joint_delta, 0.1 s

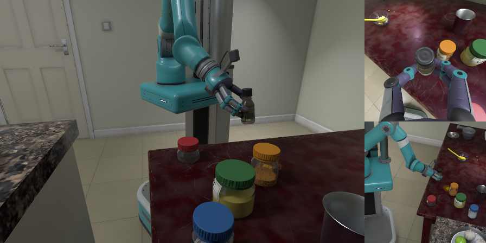R joints -65 36 119 115 42 -76, 173 490 885, -15 80 -59, 98 18 0, 24, tips 0 -19 122, 10 20 123, -10 19 123. Torso joints 511. Camera 581 787 1039, -55 -75 -36, -80 60 -2

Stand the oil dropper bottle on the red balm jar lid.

R575490511424517520485t500513495i500488496m500490497
